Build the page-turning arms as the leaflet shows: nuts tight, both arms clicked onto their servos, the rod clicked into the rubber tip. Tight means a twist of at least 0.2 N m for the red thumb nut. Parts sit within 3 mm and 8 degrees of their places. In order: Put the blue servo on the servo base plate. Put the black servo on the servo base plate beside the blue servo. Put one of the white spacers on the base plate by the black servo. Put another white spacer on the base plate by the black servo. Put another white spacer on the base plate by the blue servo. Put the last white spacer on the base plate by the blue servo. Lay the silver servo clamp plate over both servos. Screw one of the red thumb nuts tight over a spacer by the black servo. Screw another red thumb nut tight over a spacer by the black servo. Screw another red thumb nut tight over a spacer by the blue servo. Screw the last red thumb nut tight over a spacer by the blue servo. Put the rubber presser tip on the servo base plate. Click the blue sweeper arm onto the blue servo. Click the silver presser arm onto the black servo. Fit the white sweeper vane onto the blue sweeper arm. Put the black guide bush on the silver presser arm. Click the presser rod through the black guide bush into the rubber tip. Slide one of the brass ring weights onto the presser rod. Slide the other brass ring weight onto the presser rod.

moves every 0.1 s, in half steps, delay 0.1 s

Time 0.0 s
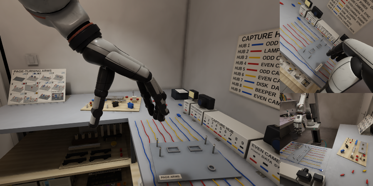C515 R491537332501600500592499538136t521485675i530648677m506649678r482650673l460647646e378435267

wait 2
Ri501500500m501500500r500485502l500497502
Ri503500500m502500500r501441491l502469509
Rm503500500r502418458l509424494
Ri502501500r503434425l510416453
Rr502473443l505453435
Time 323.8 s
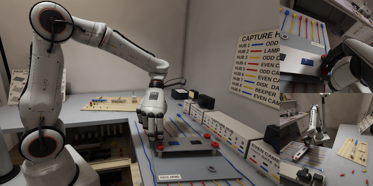C515 R518578372504600499468501405013t518549675i534583677m509585677r486562580l469559572e437477357

hold
Rt509521493i497491497m499491496
R496496498t503507498i499497499m500497499
R495492497t499500500i500501500m500501500
Rt500499500i500501500
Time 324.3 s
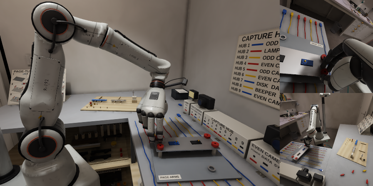C515 R518578372503600499467501406015t519548676i534583677m509585677r486562580l469559572e438477357

R496494498t500499500i500501500m500502500
Rt500499499i500501499m500503500
R498498499500502500500t500495500i500505500m500506501r500499502l500499502
Rt502493500i499508500r500500505
Rt502495501i499506501m500503501r500499506l500499506
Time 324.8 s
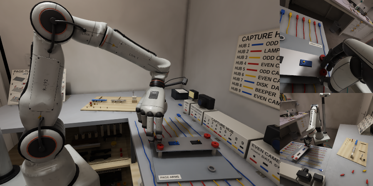C515 R518577371503600499466501406026t519543676i535589677m509591677r486561581l469558573e437477357

R500500500500492500500t502499501i499501501r500495506l501499504
R501500498500456500500r500496506l501498507
R499498497497416501500r500499506l501498506
R498498499497398501500r500501505l501499505
R498498499498394499500r500500503
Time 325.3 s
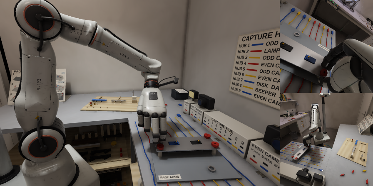C515 R518577371502600500508499400031t521540677i533592678m509592678r486557592l469556583e430476353

R499498497498394499500
R498498499497402496500m501502501l500500501
R497500501499440497500
R498498499499478497500
hold
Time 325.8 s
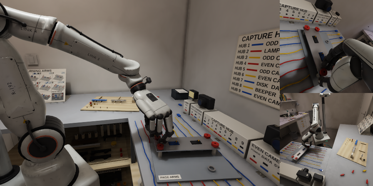C515 R517577371502600499575498434030t521540677i533592678m509592678r486557594l470556585e407476339

hold
R500504500t500503500i500497500m500497500
R500506500t501507499m500497499r500500499l501500499
R500506500t500502500i500498500m500498500r500500501l501500500
R500504500502500501500r500500501
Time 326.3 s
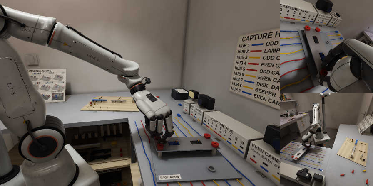C515 R518577371503600499575497434024t522544676i533589678m509590678r486557593l470556584e406476338

hold
hold
Rt500503500i500497500m500498500
Rt500505500i500495500m500495500
Rt500501500i500495500
Ri500494500m500495500
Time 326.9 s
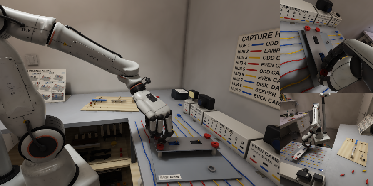C515 R518577371503600500575497434020t521545677i534586678m509586678r486557594l470556585e406476338

R498504499i500494500m499500500
Ri500494500m500501500
Rt500508498i499496499m500497499r500500499
Rt501520494i498491496m500491496r500500496l500500497
Rt503531490i497486494m499486494l500500496
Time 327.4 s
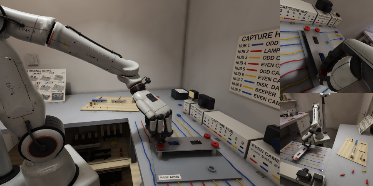C515 R518577371504600500575497434017t521545677i534582679m509584678r486557594l470556584e406476338

Rt503533488i497484493m499485493r500500496l501501496
Ri497484494m499486494r500500496l501501496
Rr500500496
Rr500501496l500501497
Rr500501496l500501497
